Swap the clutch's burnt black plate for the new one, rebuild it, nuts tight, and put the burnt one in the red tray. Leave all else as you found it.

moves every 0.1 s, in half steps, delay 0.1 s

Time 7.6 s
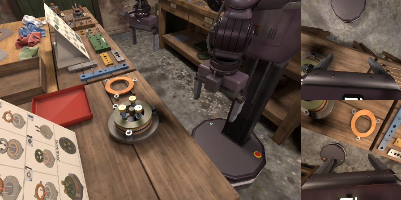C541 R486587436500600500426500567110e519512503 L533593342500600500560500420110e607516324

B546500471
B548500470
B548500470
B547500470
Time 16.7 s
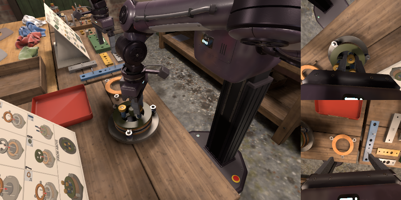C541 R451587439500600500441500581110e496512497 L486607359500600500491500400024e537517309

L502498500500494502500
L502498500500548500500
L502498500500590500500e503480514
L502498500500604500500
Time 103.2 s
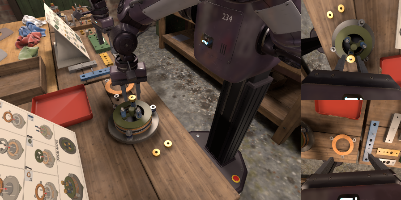C541 R450587439500600500441500581110e496512497 L480605372500600500400500506034e536503329

L504498499500608502500
L504500497500608502500e512476530
L502500498500606500500
L502498500500606500500
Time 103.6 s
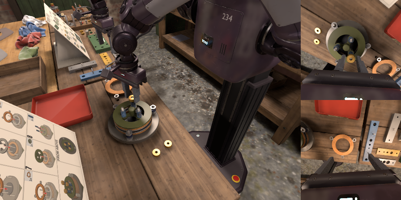C541 R451587439500600500441500581110e496512497 L480605372500600500446500584034e539497335

L504498499500606500500
L504498499500606500500e502494512
L502498500502606502500e498502500
L502498498502606502500e498504498
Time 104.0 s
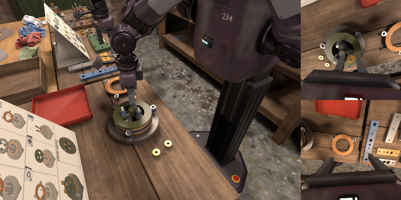C541 R451587439500600500441500581110e496512497 L480605372500600500525500597034e540495338

L504498497500606500500e496504501
L504498499500608500500e497502505
L502500502500608500500e497502507
L502500500500606500500e496504503
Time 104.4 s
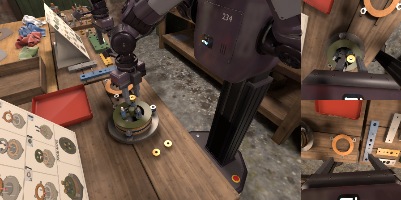C541 R450587439500600500441500581110e496512497 L480605372500600500583500555034e540495339

L502498500500606502500e496502501
L504498497500606502500e495504497
L504498497500606500500e496504499
L504500499500606500500e495504505
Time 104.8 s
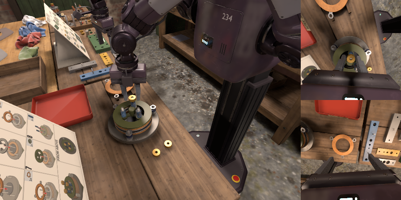C541 R451587439500600500441500581110e496512497 L480605372500600500597500477034e540495338

L502500500500608500500
L502498500500600500466
L504496499500556500500
L504498499500506500500
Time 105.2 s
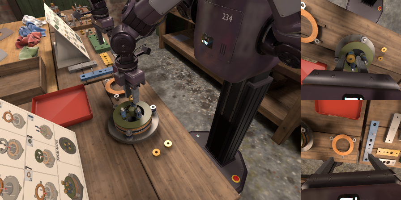C541 R450587439500600500441500581110e496512497 L480605372500600500555500417034e542493342

L502500498500452500500
L502500498500412500500
L502500500500394500500
L502498500500392500500
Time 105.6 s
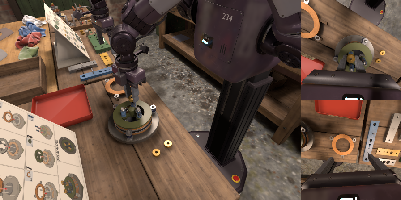C541 R451587439500600500441500581110e495512497 L480605372500600500586500448025e539496337

L502498500500394500500
L502498500500394500500
L502500500500394502500
L502500500500392502500
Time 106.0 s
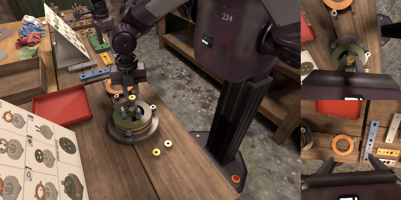C541 R451587439500600500441500581110e496512497 L480605372500600500593500538024e536501330

L502500500500392500500
L502498500500394500500
L502498500500394500500e487524486
L502498500500394500500
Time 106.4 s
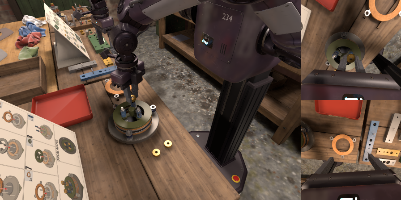C541 R450587439500600500441500581110e496512497 L480605372500600500544500590024e534507325

L502498500500394500500
L502498500500392500500
L502498500500392500500
L502498500500394500500e494512499
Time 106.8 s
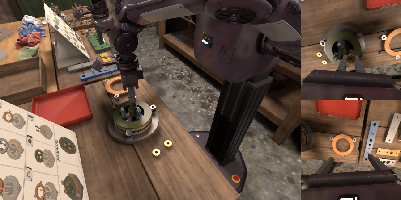C541 R451587439500600500441500581110e496512497 L480605372500600500454500589024e531514321

L502498500500394500500e497502505
L502498500500392500500e497500507
L502498500500392500500e497502505
L502498500500394500500e499498506
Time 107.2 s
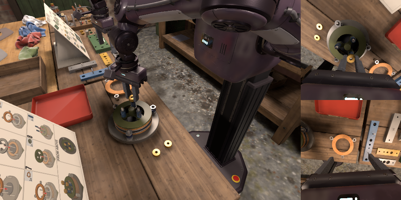C541 R451587439500600500441500581110e496512497 L480605372500600500403500526024e531514321

L502498498500394500500e496504503
L504498497500394500500e498500502
L504496497500394500500e499498504
L504496499500392500500e499498506
